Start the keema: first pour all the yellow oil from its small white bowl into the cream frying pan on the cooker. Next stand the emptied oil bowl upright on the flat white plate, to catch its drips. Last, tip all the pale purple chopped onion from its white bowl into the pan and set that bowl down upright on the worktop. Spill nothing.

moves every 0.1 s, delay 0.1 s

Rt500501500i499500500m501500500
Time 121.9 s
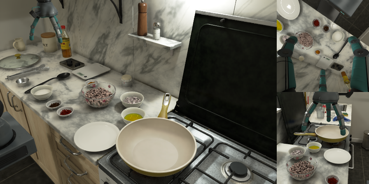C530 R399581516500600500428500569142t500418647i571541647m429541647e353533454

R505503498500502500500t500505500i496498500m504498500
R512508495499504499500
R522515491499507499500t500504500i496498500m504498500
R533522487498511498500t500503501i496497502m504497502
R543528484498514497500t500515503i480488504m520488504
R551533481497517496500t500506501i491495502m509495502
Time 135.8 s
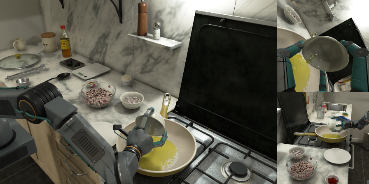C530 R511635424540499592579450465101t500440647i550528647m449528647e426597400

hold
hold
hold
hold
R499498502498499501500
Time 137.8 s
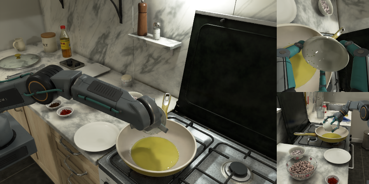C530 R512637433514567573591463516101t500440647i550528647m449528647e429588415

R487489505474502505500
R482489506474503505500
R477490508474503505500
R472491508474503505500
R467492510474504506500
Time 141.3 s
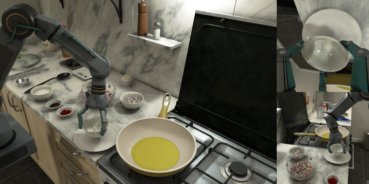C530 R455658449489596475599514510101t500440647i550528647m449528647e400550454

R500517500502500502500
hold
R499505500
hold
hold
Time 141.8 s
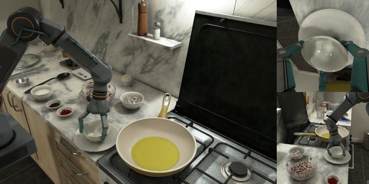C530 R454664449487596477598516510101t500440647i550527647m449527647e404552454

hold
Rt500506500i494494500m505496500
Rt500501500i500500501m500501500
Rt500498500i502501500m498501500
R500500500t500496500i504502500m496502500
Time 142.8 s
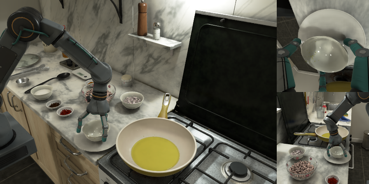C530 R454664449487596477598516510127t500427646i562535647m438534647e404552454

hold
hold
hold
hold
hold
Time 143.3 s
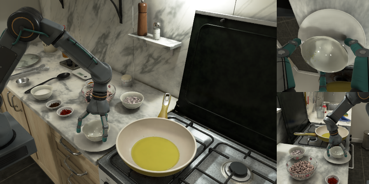C530 R454664449487596477598516510127t500428646i562536647m438535647e404552454

R501491502t500493500i506504500m493504500
R502482504
R504471507t500494500i505503500
R506463511
R511459521500497500500
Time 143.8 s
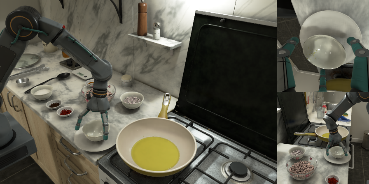C530 R455660450487596477598516510141t500421646i568539647m432539647e402551454

R517459534500494500500
R522463546500490499500
R526468554500488499500
R528475559501485499500
R529480562501484499500
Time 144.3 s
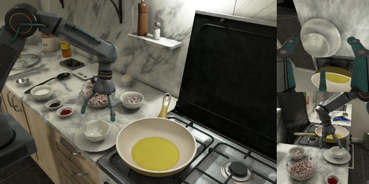C530 R462646462489597476597515518142t500421646i568540647m431539647e400550459

R530484564500482499500
R531488565500481498500
R531491565500481498500
R531495565500481498500
R532500564499482499500
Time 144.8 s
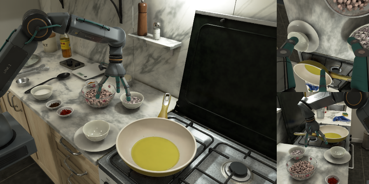C530 R474640486496597475590514540142t500421646i568540647m431539647e406558472

R532504563499483499500
R530511558499485499500
R528515551499488499500
R522519539499491499500
R517520527500494499500
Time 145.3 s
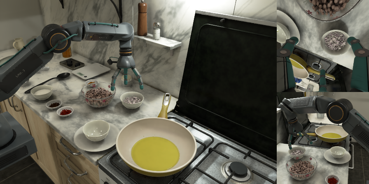C530 R486642510503596473580514559142t500421646i568540647m431539647e416577487

R510515515
hold
hold
hold
hold
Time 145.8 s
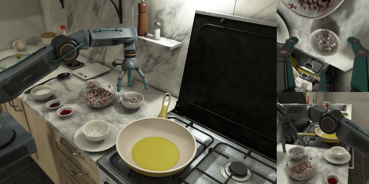C530 R490647517505596473577514563142t500421646i568540647m431539647e421588492

R499506497
R499513495
R500523493
R500529491
R501533490
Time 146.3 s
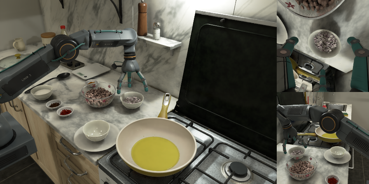C530 R490652516505596473577514563142t500421646i568540647m431539647e421587491

R501534490
R501530491
R500524493
R500515495
hold
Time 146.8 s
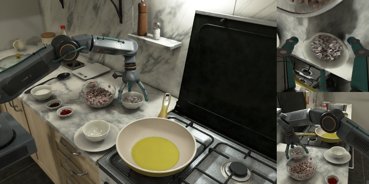C530 R491664513505596473577514563142t500421646i568540647m431539647e422587490

hold
hold
hold
hold
Rt500506500i496498500m504498500
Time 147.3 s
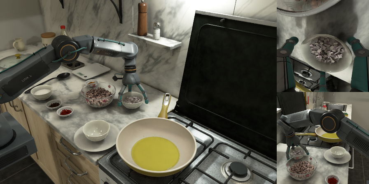C530 R491665512505596473577514563142t500421646i568540647m431539647e422588490

hold
Rt500505500i496498500m504498500
Rt500503500i497498500m504498500
Ri497498500m504498500
Rt500499500i497498500m504498500
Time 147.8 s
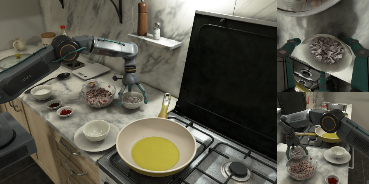C530 R491665512505596473577514563130t500427647i563537647m436537647e422587490

Rt500496500i497498500m504498500
Ri497498500m504498500
Ri497498500m504498500
Ri497498500m504498500
Ri497498500m504498500
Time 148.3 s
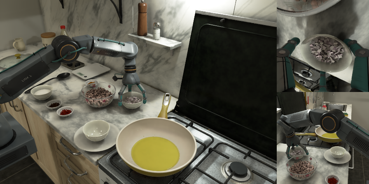C530 R491665512505596473577514563124t500424647i559534647m443533647e422587490

Ri497498500m504498500
Ri497498500m499500500
Ri496498500
Ri496498500
Rt500505500i499500500m501499500
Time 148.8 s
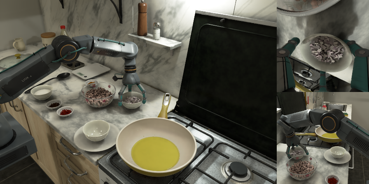C530 R491665512505596473577514563120t500424647i555532647m444532647e422588490

Rt500510501i495497501m507496501
Rt500513502i490494501m513493501
Rt500513501i485491500m516491500
Ri485492500m515492500
R499495499
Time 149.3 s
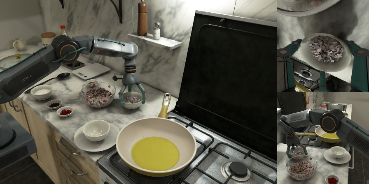C530 R491665512505596473577514563109t500434648i553530647m447529647e422588490

R500487498i485493500m512494501
R501476494
R502465489
R504457479
R507452467
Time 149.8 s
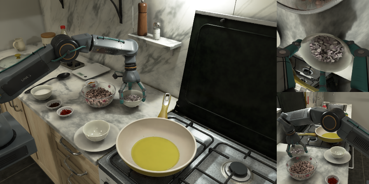C530 R491659510505596473577514563108t500434647i553530647m448530647e421584488

R509454455500501500500
R511458445500502500500
R513465438502502500500
R514471434505502501500
R514477432511502502500
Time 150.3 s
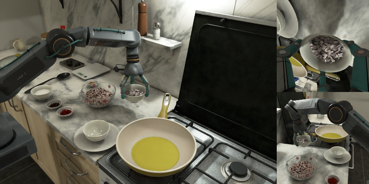C530 R495644495505596474578513562108t500434647i553530647m448530647e421577479

R514482434517502503500
R513486438521502503500
R513489442523502503500t500512501i481490499m518490499
R512492445524502503500t500514500
R512494445525502503500
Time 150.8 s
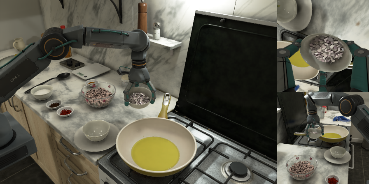C530 R501638471501600494579503561108t500434647i553530647m448529647e423572460

R512496445523501502500
R512498445520501502500t500513500i481488498m516491499
R510499451515501501500
R508501459510501501500
R505501471t500514501i480488499m517491499
